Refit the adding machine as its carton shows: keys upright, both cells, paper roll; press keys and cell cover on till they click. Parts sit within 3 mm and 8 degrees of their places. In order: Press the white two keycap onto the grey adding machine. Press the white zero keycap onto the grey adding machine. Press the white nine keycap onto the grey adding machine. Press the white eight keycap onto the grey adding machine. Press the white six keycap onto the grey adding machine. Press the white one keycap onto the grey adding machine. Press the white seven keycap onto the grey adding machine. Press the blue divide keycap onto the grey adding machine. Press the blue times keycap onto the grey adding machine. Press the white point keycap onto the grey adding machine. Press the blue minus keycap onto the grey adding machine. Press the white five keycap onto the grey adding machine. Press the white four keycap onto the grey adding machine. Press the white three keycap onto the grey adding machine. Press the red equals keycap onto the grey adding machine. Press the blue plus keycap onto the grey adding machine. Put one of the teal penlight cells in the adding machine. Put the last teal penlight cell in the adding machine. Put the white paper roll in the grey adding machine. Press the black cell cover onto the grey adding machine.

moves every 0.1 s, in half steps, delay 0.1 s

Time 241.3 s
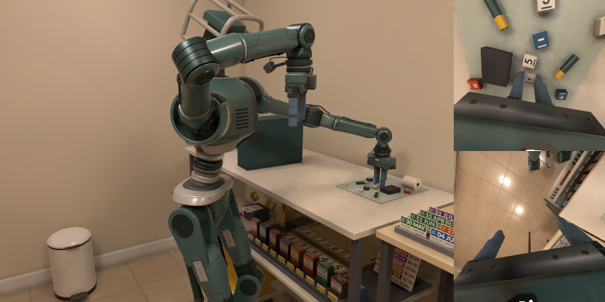C514 R547543502500600500534500594110e484500462 L660635637499600500455500589021e589563656

L494442506
L489420512500496500500e492464548
L476404522500478500500e484458564
L464398532500458500500e476458574
L454402543500450500500e467458580
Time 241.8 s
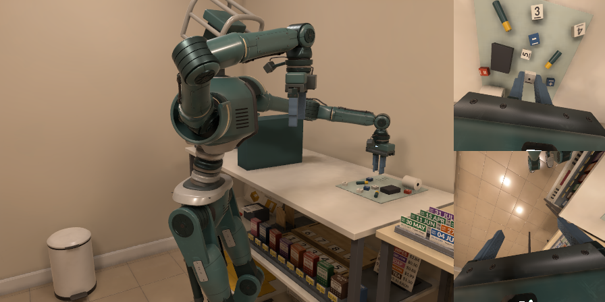C514 R547543502500600500534500594110e484500462 L656616640500600500446500584021e586554671

L447406550499448503500e461466574
L441412553499448503500e457470570
L440414554500448500500e453466568
L436418557500448500500
L434420560499448503500
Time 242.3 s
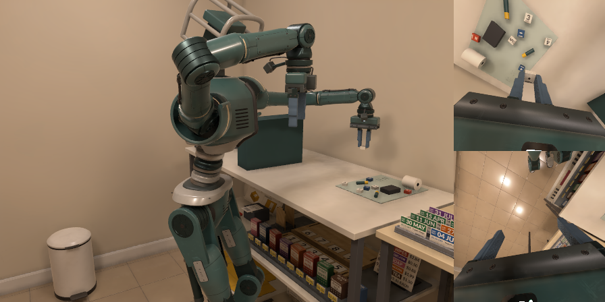C514 R547543502500600500534500594110e484501462 L643594652501600501416500554021e577546686

L433424563499448503500
L432426564498448501500
L430428565500446500500
L432432561501448502500
L445444551499448503500
